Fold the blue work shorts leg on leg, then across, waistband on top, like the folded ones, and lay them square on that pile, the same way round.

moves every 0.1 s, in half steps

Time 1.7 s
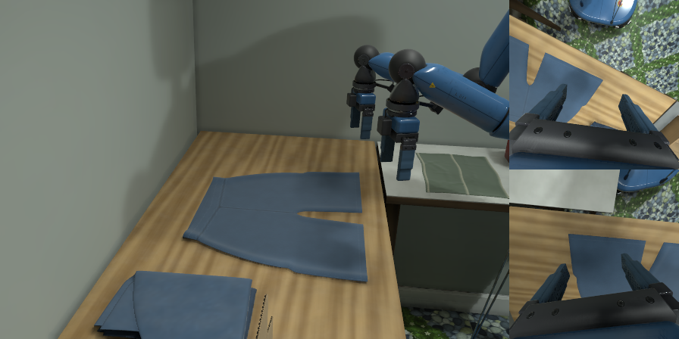C523 R582642654500600500512500401094e653594620 L577621535500600500513500401094e650586513

R500500500500500500460 L500500500500500500460
R500498487500498500460 L495500491498498501460
R500494472498492501460 L487500477498494504460
R499492457500488503500 L482500465498490504460
R499490447500488503470 L479502458497488505500
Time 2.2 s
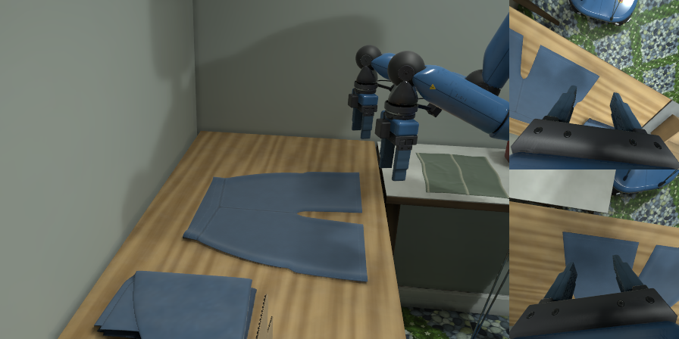C523 R581641647499600500519500402059e655594618 L574621530498600498518499402055e650586511

R499488439498486501500 L474502455496486508500
R500488436497484503500 L473502450496486508500
R499490432497482503500 L470502447496484508500
R498488427497482503500 L468502444496484508500
R498486422497482503500 L465502441495484509500
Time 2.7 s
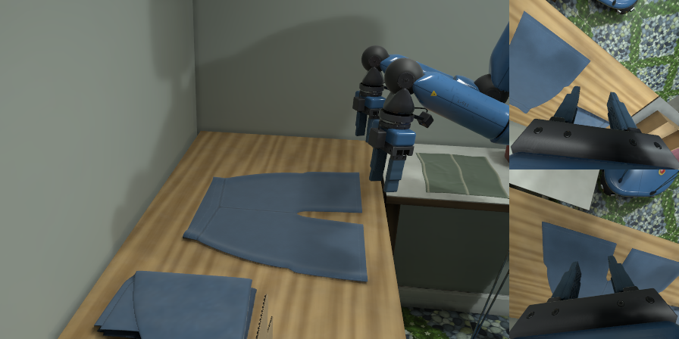C523 R581637628497600498534499406050e658596612 L566622515491599494532497405050e648585507

R499486419498480504500 L465502438495482509500
R499486419498480504500 L466502435495482509500
R499486416497480503500 L464502434495482509500
R499484416497478503500 L463502435495480509500
R499484416497478503500 L463502435495480509500
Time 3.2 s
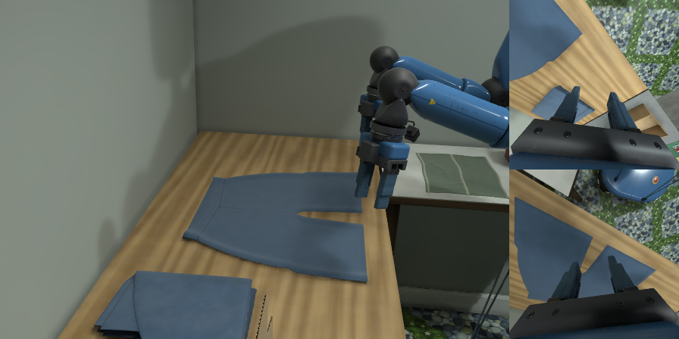C523 R581633605495600495552499415050e660597606 L556623497484598487549496413050e643583502

R497486417498480504500 L463502435495482509500
R497486417498480504500 L464500436495482509500
R499486419497480503500 L468500438495482509500
R498486422497480503500 L468500438495482509500
R499486426497482503500 L469502443495484509500
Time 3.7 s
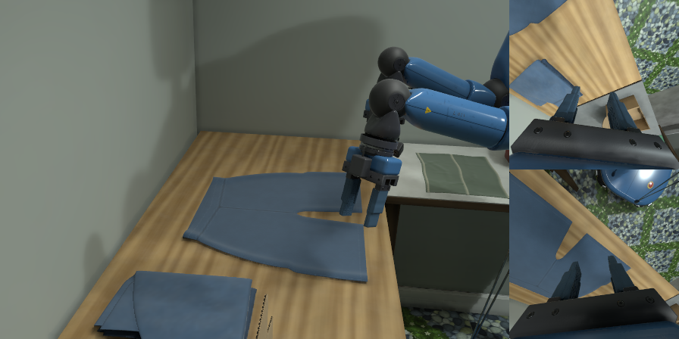C523 R580630585493599493566500425050e659597602 L547623481480596480563497422050e638579496

R500488430497482503500 L470502447495486509500
R498488434497484503500 L473500450496486508500
R498490440497486503500 L474500455496486508500
R500490449497486503500 L477500459497488505500
R499490454498488501500 L481500464497490505500
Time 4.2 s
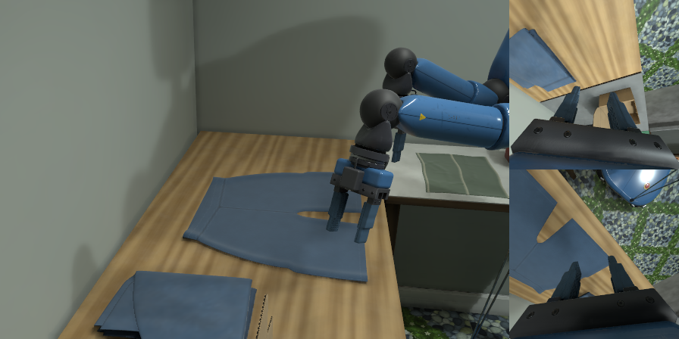C523 R580627567492599490577500436050e656595597 L539624468476594474572499431050e633574492

R500494469498492501500 L488500476
R501498489 L495498491500498503500
R502500499
L501498502
hold
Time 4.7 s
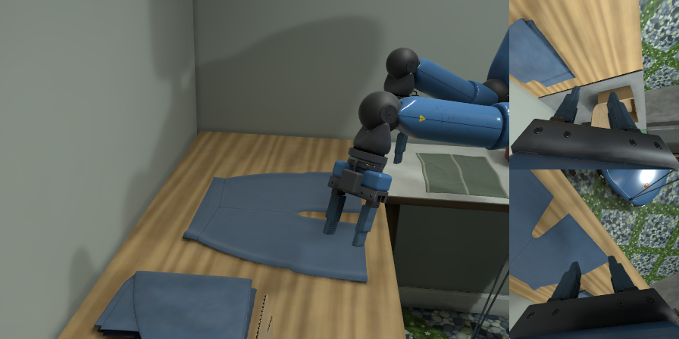C523 R580626563492599489579500439050e655595596 L538624464475593472574500433050e632573491

hold
hold
B502501496
B505502488
B509504481
B513505474
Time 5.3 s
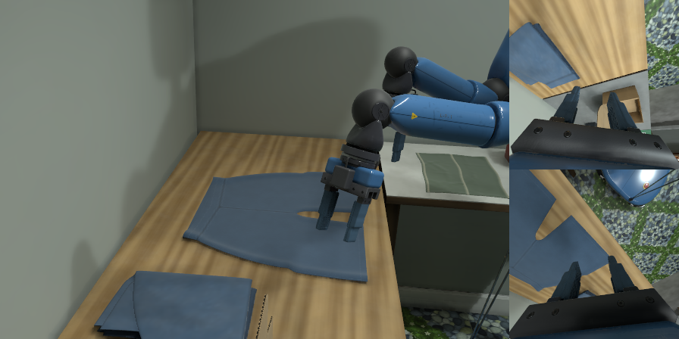C523 R579626565491599489577500437050e655595596 L535623468474593473573500431050e628573492

B516506467
B519507460
B522508454
B524509448
B526509443
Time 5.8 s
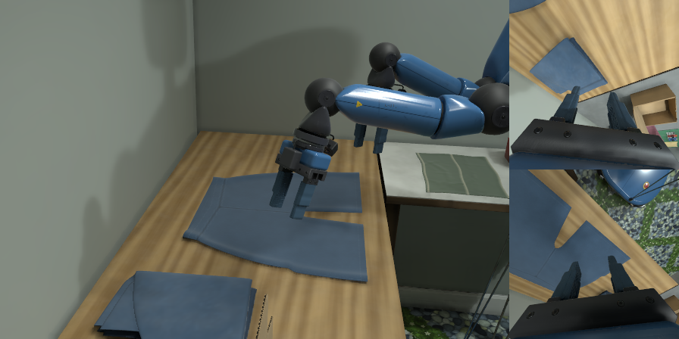C523 R571626582490599491566500425050e652595599 L511624493470593478560500420050e608573501

B529510438
B531510434
L498502501 B532511432
R498500501 B533511430
B534512428
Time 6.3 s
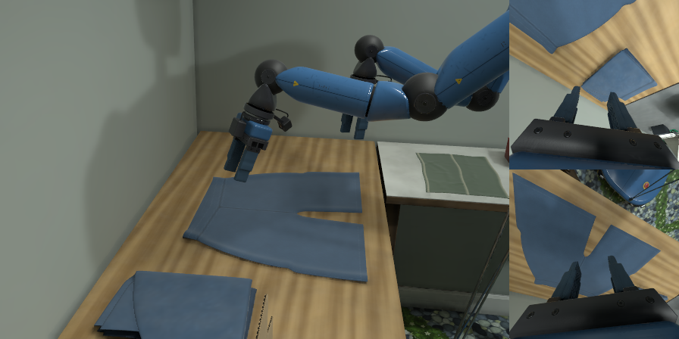C523 R566626609488599494544500410050e648595606 L485624539465593486538500407050e581573521

B534512428
B534512428
B534511429
B533511430
B531511433
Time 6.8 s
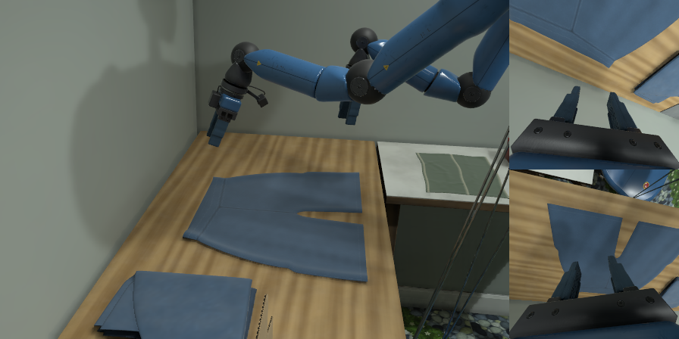C523 R568626639486599497518500402050e646595613 L471624593463593496511500401050e559573550

B529510436
B528510441
B526509446
B523508451
B520507456
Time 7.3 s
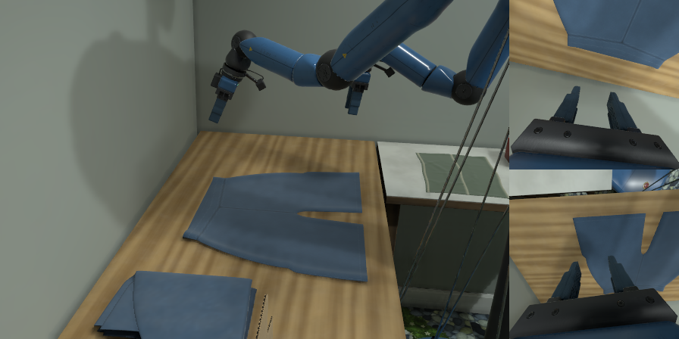C523 R575626662486599500496500400050e646595619 L471624638463593504489500401050e547573577

B517507463
B514506470
B510504477
B507503485
B503502493
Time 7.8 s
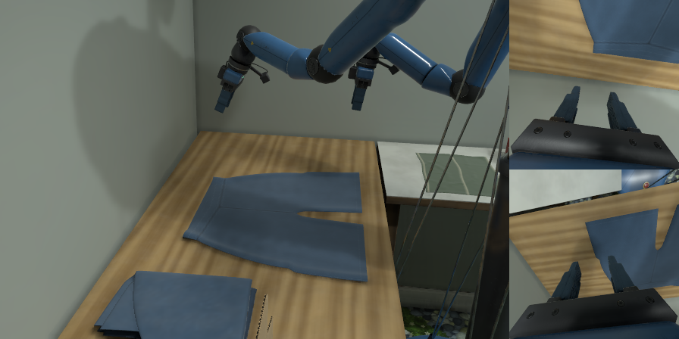C523 R581626672486599502486500401050e646595622 L474624660464593508479500402050e543573591

hold
hold
hold
hold
hold
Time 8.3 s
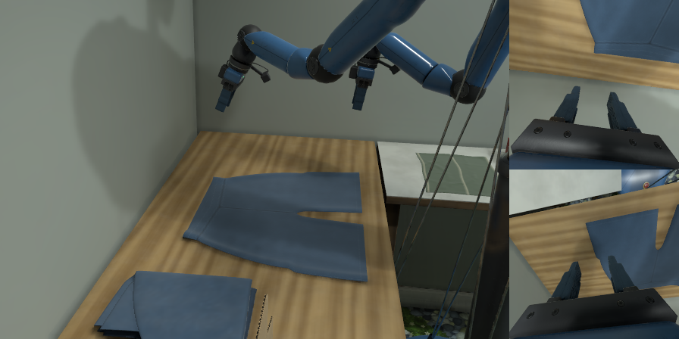C523 R581626672486599502485500401050e646595622 L474624660464593508478500402050e543573591

hold
R500506500e500506500 L500506500e500506500
R502516499e500518500 L502516499e500518500
R502528499e500530500 L502528499e500530500
R500538500e500538500 L500538500e500538500
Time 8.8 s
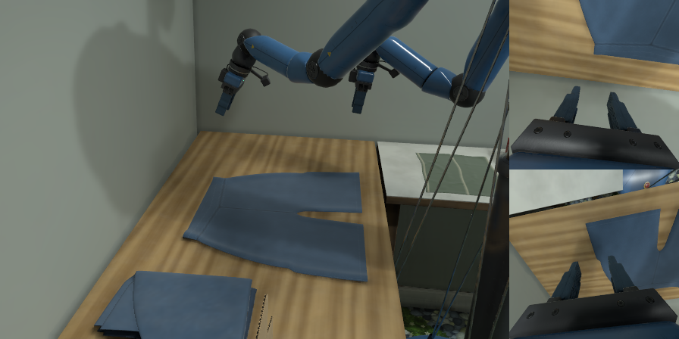C523 R581629672486599502485500401050e646599622 L474627660464593508478500402050e543577591

R500548500e502542499 L498548501e500542500
R500554500e503544497 L500552500e500542500
R500546500e502542499 L500546500e500542500
R500538500e500540500 L500540500e500542500
R500538500e500540500 L502538499e500540500
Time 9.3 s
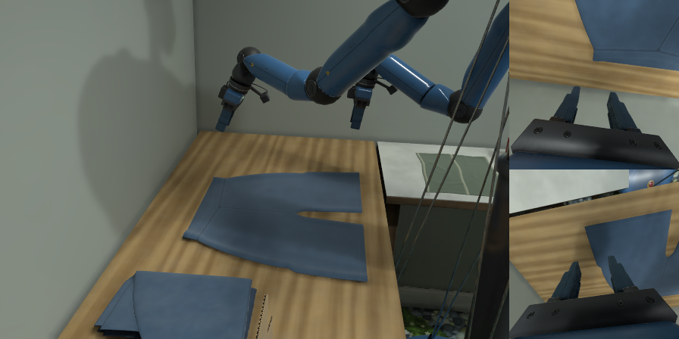C523 R581643672486599502485500401050e647610622 L474641660464593508478500402050e543588591

R500536500e500540500 L502536499e500540500
R500538500e500540500 L500538500e500540500
R500540500e500540500 L500540500e500540500
R500538500e500540500 L500538500e500540500
R500540500e500540500 L500540500e500540500
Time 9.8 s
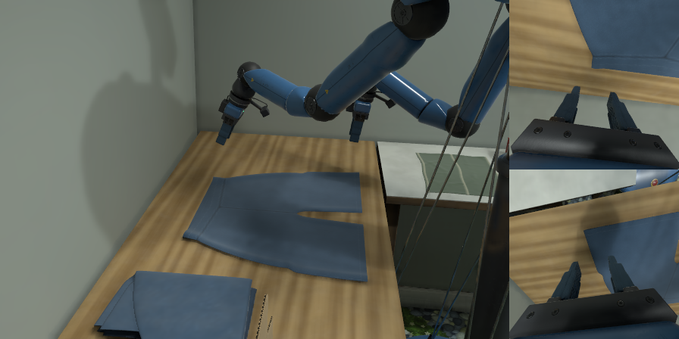C523 R581654672486599502485500401050e647621622 L474652660464593508478500402050e543599591

R500540500e500540500 L500540500e500540500
R502538499e500540500 L500538500e500540500
R502538499e500540500 L500538500e500540500
R500540500e500540500 L500540500e500540500
R500538500e500540500 L502538499e500542500
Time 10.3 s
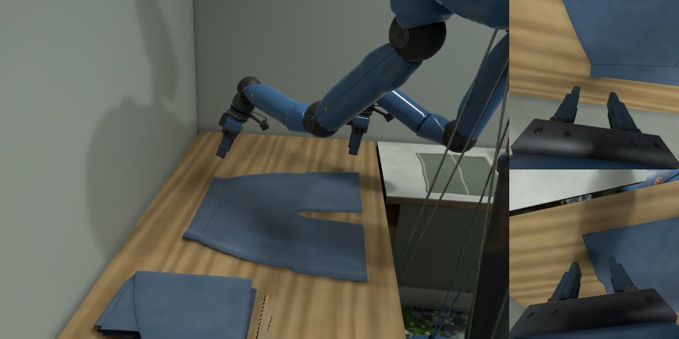C523 R581665672486599502485500401050e647633622 L474663660464593508478500402050e543610591

R500536500e498540501 L502534499e500542500
R500530500e497540503 L500530500e500540500
R500520500e497530503 L500520500e500530500
L500508500
hold
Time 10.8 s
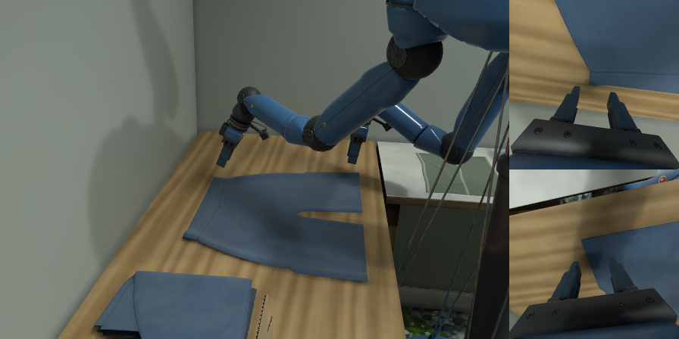C523 R581672672486599502485500401050e646641622 L474670660464593508478500402050e543619591

hold
hold
hold
R501506502 L497506500
R503510503 L496510501
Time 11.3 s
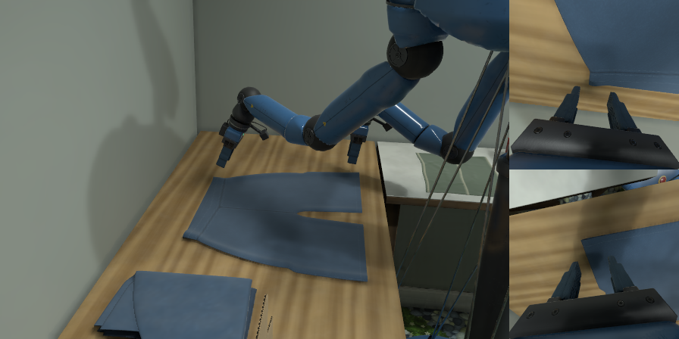C523 R581672672486599502485500401050e646641622 L474670660464593508478500402050e543619591

R504514505 L494514502
R504514505 L493516503
R504516505 L493518503
R504518505 L493518503
R504520505 L494520502
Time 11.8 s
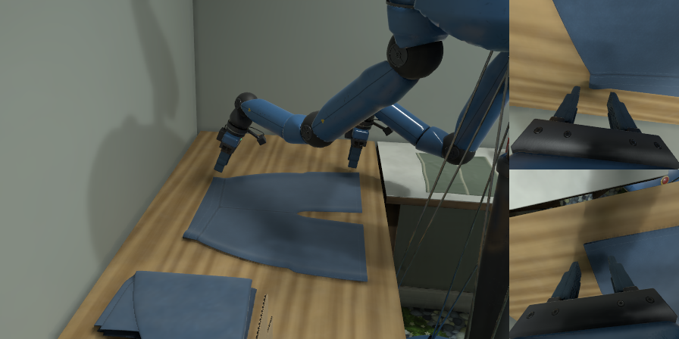C523 R582677674486599502485500401050e647641622 L472675661464593508478500402050e542616592

R501520504 L496522501
R501520502 L497522500
R501520502 L498522501
R500518500 L498522501
R500518500 L498520501
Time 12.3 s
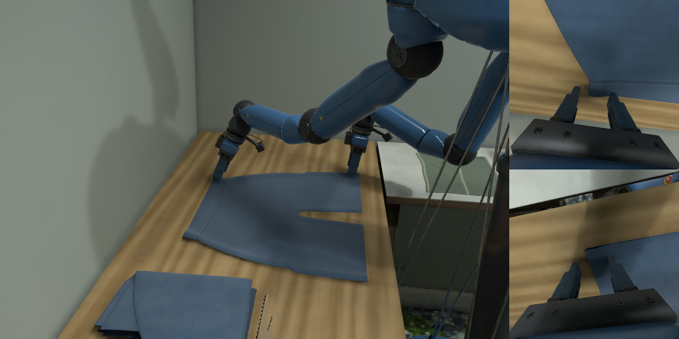C523 R582682674486599502485500401050e648642621 L471681661464593508478500402050e540615593

R500518500 L497518500
R500516500 L499518498
R502514499 L500516500
R502512499 L500512500
L502508499
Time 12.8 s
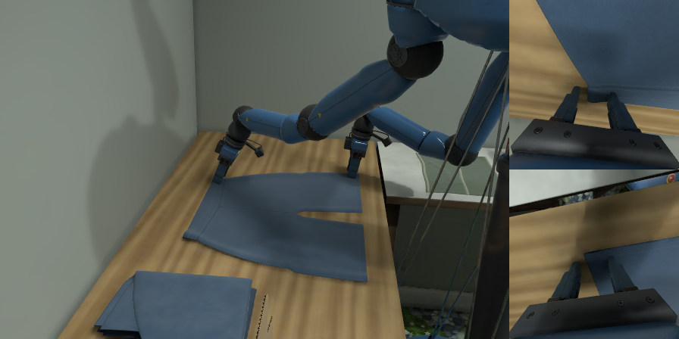C523 R582686674486599502485500401050e649642621 L471685661463593508478500402051e539613595

hold
R500506500
hold
R500506500502500499488 L500508500499500498488
R500506497 L500508497
R501506494 L501508494
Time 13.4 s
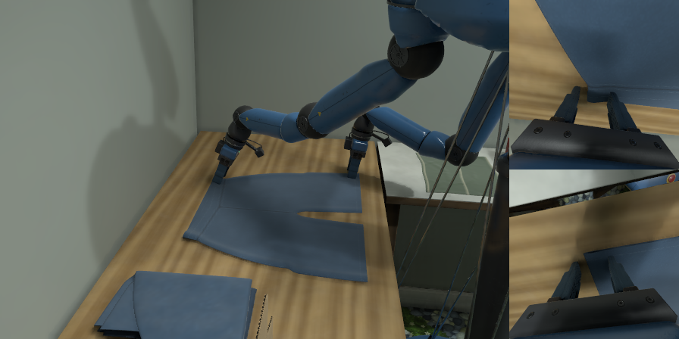C523 R582686674486599502485500401048e649642620 L471685661463593507478499402044e539612595

R499506493500500500500 L499506493
R498506494 L499506493
hold
hold
R501506494500500500490 L499506493500500500490
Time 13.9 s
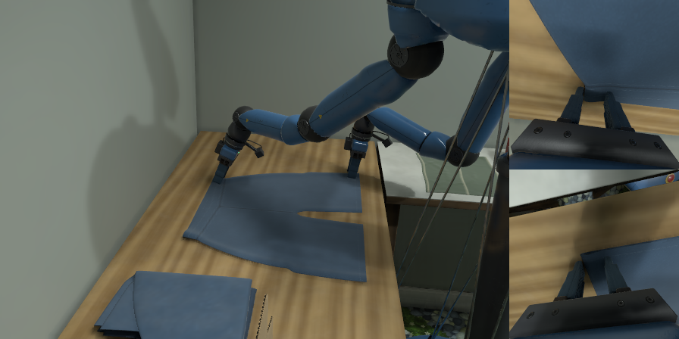C523 R582686673486599502485500401038e649642620 L471685660463593508478500402038e540614594

R499506493500500500490 L500506490500500500490
R498506491500500500490 L500506490500500500490
R498506491 L498506491
R499506496499500498497
L500506497502500499497
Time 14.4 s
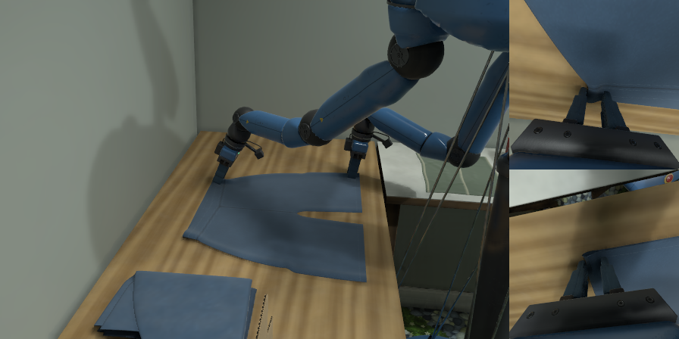C523 R582686671486599502485500401026e650642619 L470685659463593508478500402028e540616592

hold
hold
hold
hold
R499506496502500499490 L499508496499498498490
R499506493502500499490 L499508493499498498490
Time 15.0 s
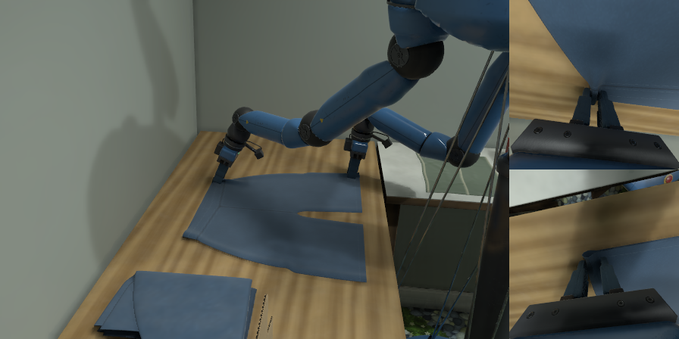C523 R582686671486599502485500401025e649642619 L470685658463593508479500402017e540616592

R499506493500500500490 L499506493500500500497
R499506493 L498506491
hold
R500506497500500500497
hold
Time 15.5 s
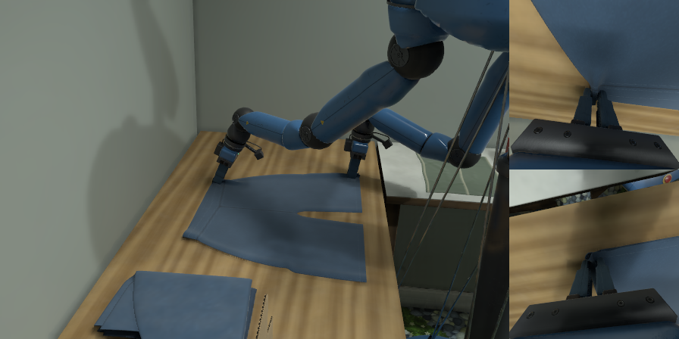C523 R581686670486599502485500401014e650642618 L470685657463593508478500402015e541617591

hold
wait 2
R502506499502500499493 L499508496499500498493
R500506497502500499493 L499508496499500498493
L498506494499500498493
R499506496 L499508493500500500495
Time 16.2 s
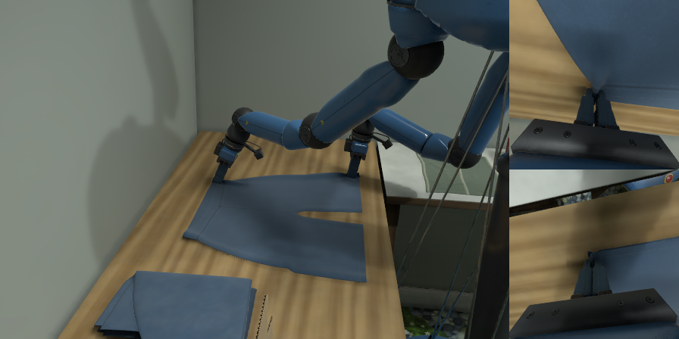C523 R581686670486599503485501401006e650642618 L470685657463593508478500402010e541617590

R501506494 L499508493500500500495
R501506494
hold
hold
hold
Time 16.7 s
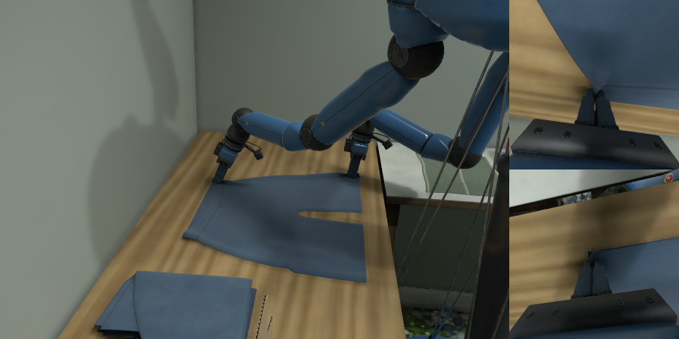C523 R581686669486599503485501401005e650643618 L470685656463593509478501402008e541618590

R499496493498500501500 L501504494
R500486487 L501500494
R499476486500500503495 L501494494
R497468484501500504500 L501490494
R496464483501500504500 L499486496
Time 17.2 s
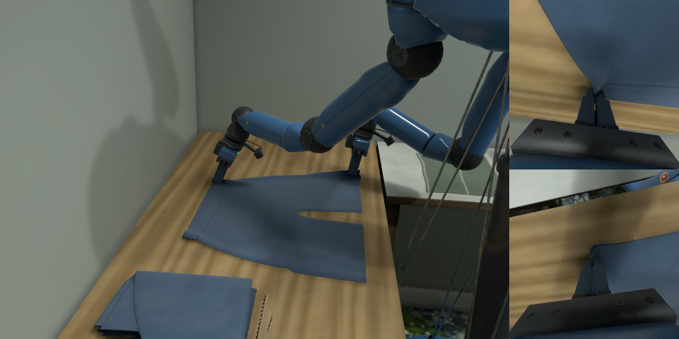C523 R581680666483599503485500401003e651643616 L470684655464593508478500402008e541619589

R498462481499500506500 L500484497
R498462478501500507500 L500482497
R496462475501500507500 L499482496
R495460471501500507500 L499482493
R495458471502500509500 L499482493
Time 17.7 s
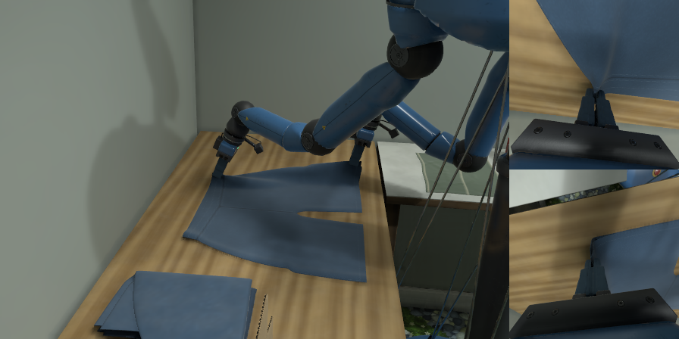C523 R580670659477597504485500401003e653644614 L470679654464593508478500402008e542620588

R495458468500500510500 L499482493
R496458467500500510500 L499482493500498500500
R495460465500500510500 L499482493
R494462464500500510500 L499482493498498501500
R494466464501498507500 L498482491
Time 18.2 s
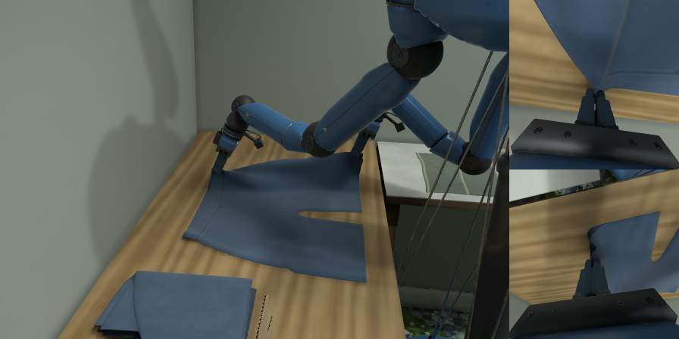C523 R578658650468594505485500401003e656644611 L470674652463593507480500402008e542622586

R494468464501498507500 L500484490500498500500
R494468464501500507500 L500484490
R495470463501500507500 L500484490
R494474464499500506500 L498484491500498500500
R494476464499500506500 L498486491
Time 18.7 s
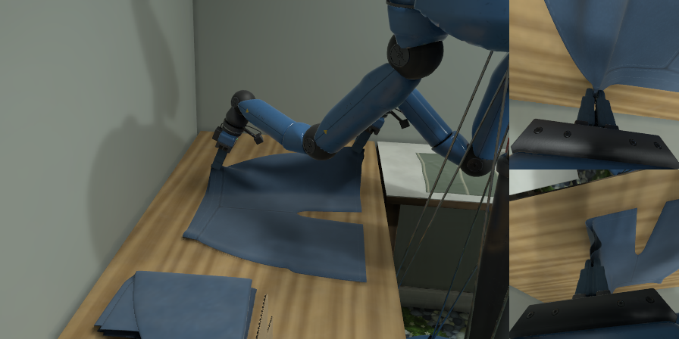C523 R577651639462592505485500401003e656645609 L470669650463593507481500402008e543623585

R494478467501500504500 L499488493
R495482468501500504500 L499488493
R496484473501500504500 L499490493
R497488477501500504500 L498492494
R499494486 L499494496
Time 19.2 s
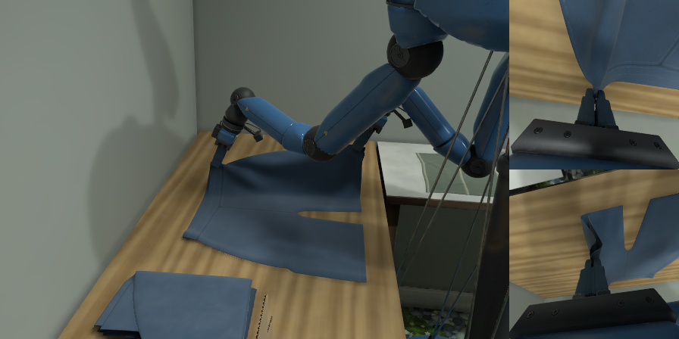C523 R575646632458591507485500401003e657645607 L469667648463593507481500402008e543623584

hold
hold
hold
hold
hold
R500498500
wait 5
B499501500
B496504500
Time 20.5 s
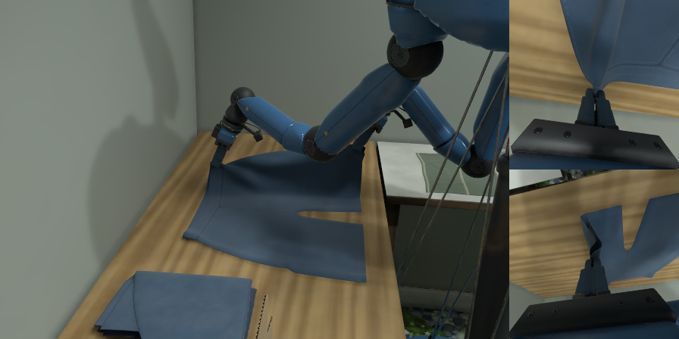C523 R575646632458591506485500401003e657645607 L469667648463593507481500402008e543624584

B490510500
B484516500
B478522500
B473527500
B469531499
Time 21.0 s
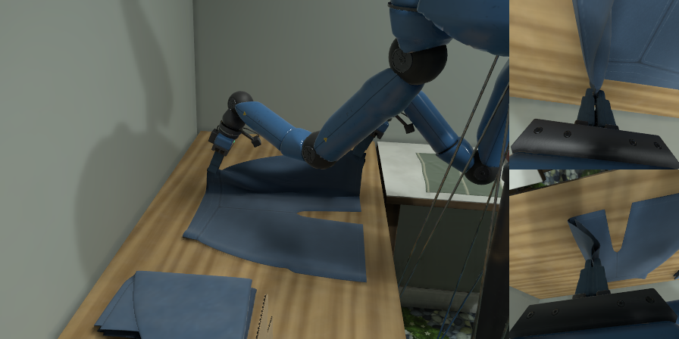C523 R573646618458591506485500401003e655645593 L467667634463593507481500402008e541624570

B467533499
B465535500
B464536500
B464536500
B466534500
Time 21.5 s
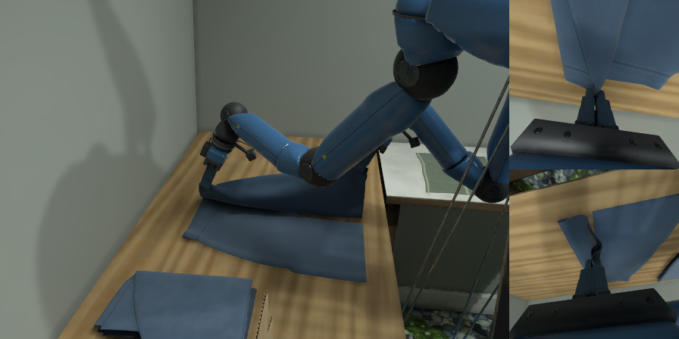C523 R569646591458591507485500401003e651645566 L463667607463593507481500402008e537624543

B468532500
B471529499
B475525499
B481519500
B487513500
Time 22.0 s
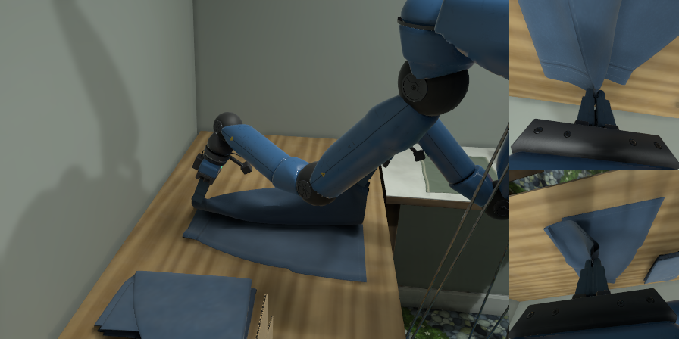C523 R566646570458591507485501401003e648645546 L460667586463593507481500402008e534624522

B493507500
hold
hold
hold
L500498500500498500500
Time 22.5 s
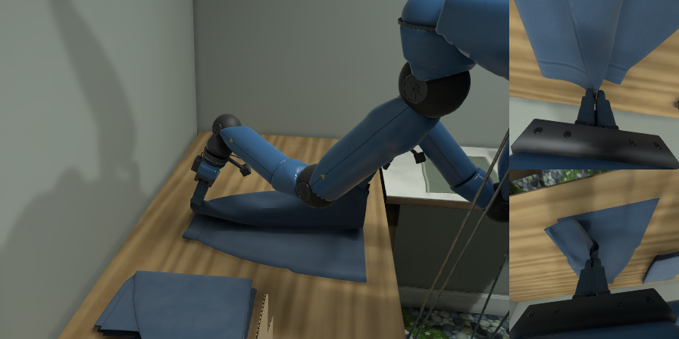C523 R566646568458591507485500401003e647645543 L460667584463593507481500402008e533624520

hold
hold
L500500500
hold
hold
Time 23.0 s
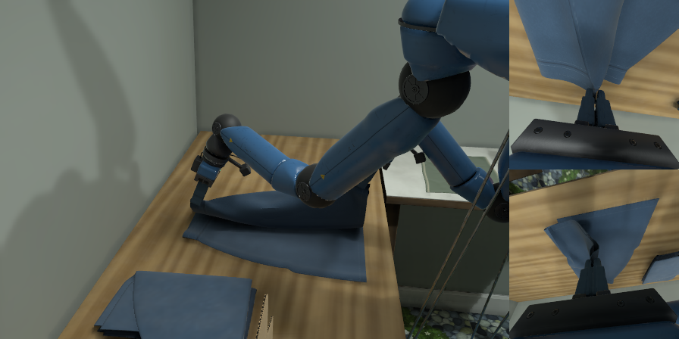C523 R566646568458591507485500401003e647645543 L460667584463593507482500402008e533623520

hold
hold
hold
R500504490499500498500 L500502497
R498512481496500498500 L499504496
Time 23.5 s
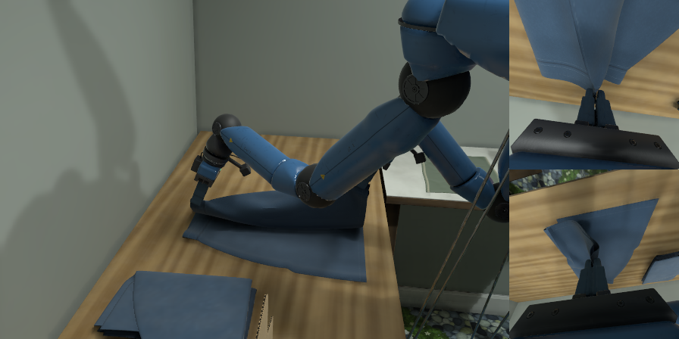C523 R566646568458591507485500401003e647645543 L460667584463593507482500402008e533624520

R497516474495500497500 L501506494500498500500
R497516471495500497500 L499506493
R496518470493500498500 L499508493
R496520467493498498500 L499510493500498500500
R497522464492498496500 L498510491
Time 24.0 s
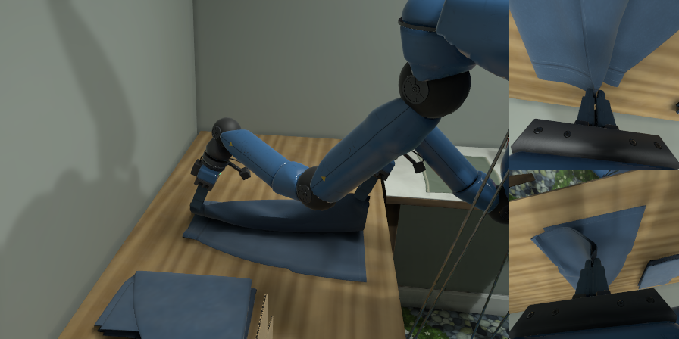C523 R565652559461592501485495401003e649645542 L460669582463593506483500401008e534624519

R495526463492500496500 L498510491500498500500
R495528463492500496500 L498510491
R495528463492498496500 L498510491500498500500
R495530463491498495500 L499510493
R495530463489500496500 L499512493501498502500
